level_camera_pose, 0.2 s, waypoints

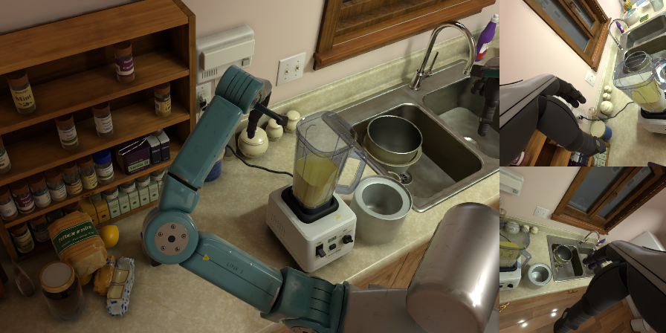R 472 622 745, 0 100 0, 22 0 98, 96, tips 15 -12 123, 21 106 124, 4 106 125. L 70 777 857, 1 99 15, -27 15 -95, 71, tips 15 -5 125, 21 -90 126, 4 -93 125. Camera 1391, 5 74 68, 100 -7 0
R618655436500600500522500598096t500500500i500500500m500500500 L518694464501599515473515405071t500500500i500500500m500500500

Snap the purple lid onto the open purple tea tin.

L514707466501598522472521406069t500496500i500501500m500502500
